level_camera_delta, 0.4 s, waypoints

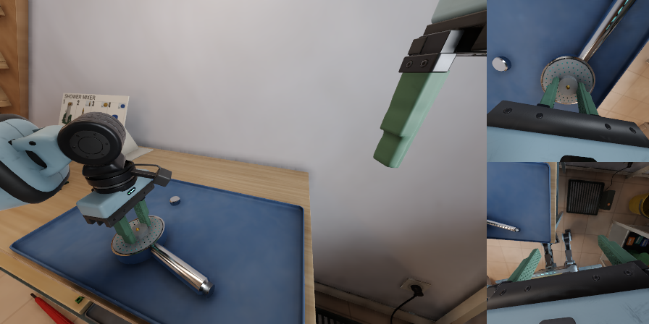R 192 61 132, 0 100 0, 100 0 0, 110. L -230 296 240, -1 100 -1, -17 -1 -98, 34. Base. Camera 347, 0 48 88, 100 0 0

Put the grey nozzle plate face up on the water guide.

L500501500500500500510 B500500500
